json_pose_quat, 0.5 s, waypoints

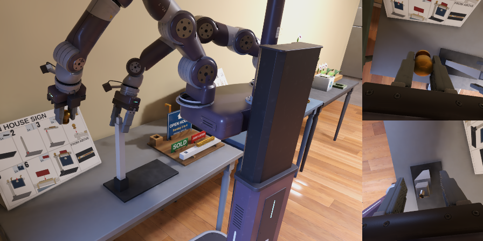R 244 388 290, -5 34 -94, 99 16 0, 60. L 225 578 375, 40 2 -91, 21 -98 7, 31. Base. Camera -633 802 746, 71 -57 -40, -60 -80 6
{"right": {"position": [0.244, 0.388, 0.290], "rotation": [0.133, -0.636, -0.751, -0.114], "gripper": 0.060}, "left": {"position": [0.225, 0.578, 0.375], "rotation": [0.012, 0.972, 0.111, 0.206], "gripper": 0.031}, "base": [0.000, 0.000, 0.000]}

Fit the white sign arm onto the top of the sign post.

{"right": {"position": [0.256, 0.293, 0.290], "rotation": [0.137, -0.637, -0.750, -0.114]}, "left": {"gripper": 0.000}}
